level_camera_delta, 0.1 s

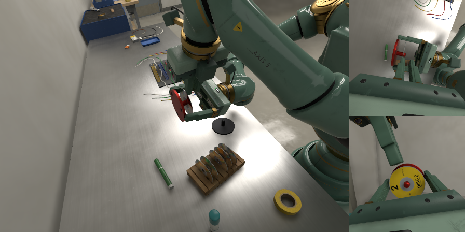R -26 305 371, -87 -25 -43, -38 -23 90, 89. L 7 255 364, -15 93 33, 92 1 39, 12. Camera 560, -10 68 73, 99 14 0

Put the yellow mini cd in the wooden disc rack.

R500500500500500500490 L497499499500500500500
